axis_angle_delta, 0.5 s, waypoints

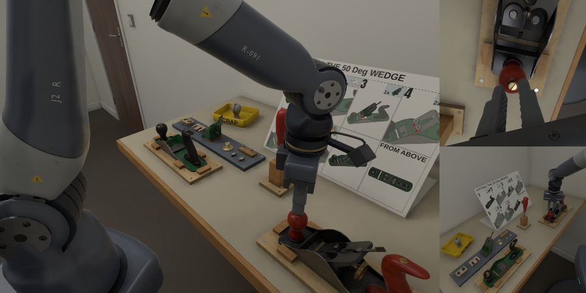R 306 -325 107, 0 0 -100, -100 0 0, 17. Base. Camera -90 -360 464, 77 37 -51, 40 -92 -7

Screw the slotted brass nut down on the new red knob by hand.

position: 0.0 0.0 -1.1; rotation: 0.01 0.00 -1.00 5.7; gripper: 1.5
